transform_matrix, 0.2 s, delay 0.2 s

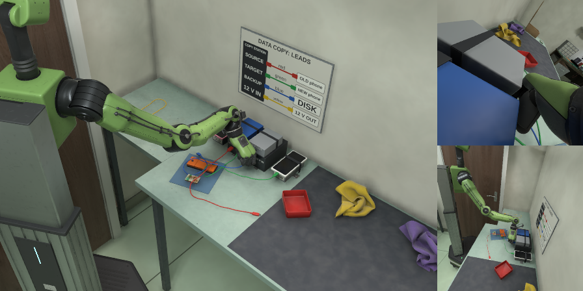R 424 -588 22, 2 5 -100, -58 -82 -5, 0, tips 15 39 106, 19 52 109, 7 45 63, -10 43 56. Base. Camera -966 -794 1305, 74 17 -65, 23 -97 1
matrix: 0.817 -0.577 0.024 0.424 -0.577 -0.815 0.049 -0.588 -0.009 -0.054 -0.998 0.022; gripper: 0.000; thumb: 0.015 0.039 0.106; index: 0.019 0.052 0.109; middle: 0.007 0.045 0.063; ring: -0.010 0.043 0.056
base: 0.000 0.000 0.000

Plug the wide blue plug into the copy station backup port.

matrix: 0.817 -0.577 0.024 0.425 -0.577 -0.815 0.049 -0.589 -0.009 -0.054 -0.998 0.020; thumb: 0.020 0.058 0.094; index: 0.023 0.033 0.094; ring: -0.010 0.044 0.056
